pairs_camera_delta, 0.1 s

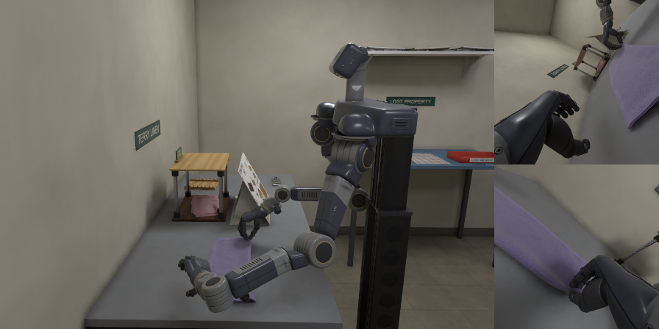R 2 304 1571, -17 95 25, -98 -15 -9, 5, tips 14 35 124, 21 54 126, 4 57 126, -13 55 123, -30 56 111. L -173 355 1131, -53 56 63, 2 76 -65, 57, tips 15 -11 124, 21 -83 125, 4 -83 125, -13 -83 122, -28 -85 109. Base. Camera 1508, 0 -97 -24

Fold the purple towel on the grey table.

R: position x=+1 y=-1 z=+2 rotation rx=-0.1 ry=+0.0 rz=+0.0 grip=+44 thumb thumb_x=+1 thumb_y=-22 thumb_z=+0 index index_x=+0 index_y=+25 index_z=+0 middle middle_x=+0 middle_y=+22 middle_z=+0 ring ring_x=+0 ring_y=+22 ring_z=+0 little little_x=+3 little_y=+26 little_z=-2 | L: position x=+15 y=-19 z=+20 rotation rx=-3.7 ry=+4.2 rz=-8.3 thumb thumb_x=+0 thumb_y=+1 thumb_z=+0 index index_x=+0 index_y=+0 index_z=+0 ring ring_x=+0 ring_y=+1 ring_z=+0 little little_x=+0 little_y=+1 little_z=+0 | base forward=+0 left=+0 turn_left=+0.0
